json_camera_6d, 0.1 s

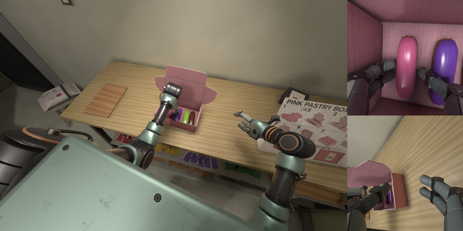R 307 20 612, -25 -30 92, 61 69 39, 49, tips 0 -34 146, 12 32 146, -12 32 146. L -29 -21 828, -11 40 91, 94 35 -3, 39, tips 0 31 145, 12 -25 147, -12 -26 147. Base. Camera 696, 0 -57 -82
{"right": {"position": [0.307, 0.020, 0.612], "rotation": [0.753, -0.658, -0.006, 0.608, 0.691, 0.391], "gripper": 0.049, "thumb": [0.000, -0.034, 0.146], "index": [0.012, 0.032, 0.146], "middle": [-0.012, 0.032, 0.146]}, "left": {"position": [-0.029, -0.021, 0.828], "rotation": [0.329, -0.850, 0.411, 0.937, 0.347, -0.033], "gripper": 0.039, "thumb": [0.000, 0.031, 0.145], "index": [0.012, -0.025, 0.147], "middle": [-0.012, -0.026, 0.147]}, "base": [0.000, 0.000, 0.000]}

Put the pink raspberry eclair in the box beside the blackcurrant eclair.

{"right": {"position": [0.307, 0.020, 0.612], "rotation": [0.752, -0.659, -0.006, 0.609, 0.691, 0.390], "gripper": 0.050, "thumb": [0.000, -0.035, 0.145], "index": [0.012, 0.033, 0.146], "middle": [-0.012, 0.033, 0.146]}, "left": {"position": [-0.029, -0.035, 0.808], "rotation": [0.330, -0.850, 0.410, 0.937, 0.348, -0.032], "gripper": 0.047, "thumb": [0.000, 0.037, 0.146], "index": [0.012, -0.029, 0.147], "middle": [-0.012, -0.031, 0.147]}, "base": [0.000, 0.000, 0.000]}
